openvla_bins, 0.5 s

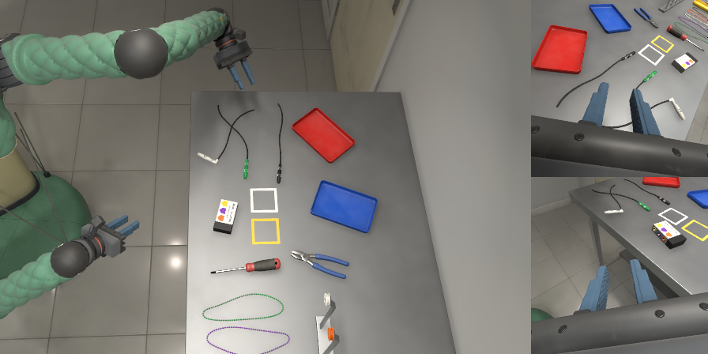R -372 125 1470, 50 -36 79, 86 35 -38, 30. L -60 -297 1695, 44 89 13, -82 46 -34, 30. Camera 1505, 7 -48 -87

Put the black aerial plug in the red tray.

202 97 177 110 107 102 69 172 214 130 132 160 188 70
